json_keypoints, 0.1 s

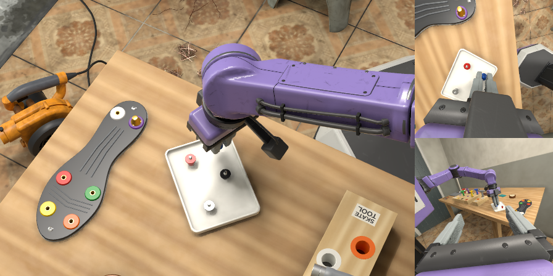R 459 -229 976, 15 99 -7, 99 -15 0, 94. L 591 137 813, 5 -17 -98, -96 -28 0, 11. Camera 757 623 1738, -14 -47 -87, -94 35 -3
{"right": {"points": [440.8, -347.7, 984.1, 402.4, -220.8, 975.8, 515.1, -237.9, 975.6]}, "left": {"points": [584.3, 158.0, 930.9, 576.0, 132.7, 812.8, 605.5, 141.4, 812.9]}}

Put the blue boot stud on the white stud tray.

{"right": {"points": [440.7, -347.8, 984.1, 402.2, -220.9, 975.8, 514.9, -238.0, 975.7]}, "left": {"points": [583.8, 158.6, 925.7, 580.6, 134.9, 807.6, 599.8, 140.6, 807.7]}}
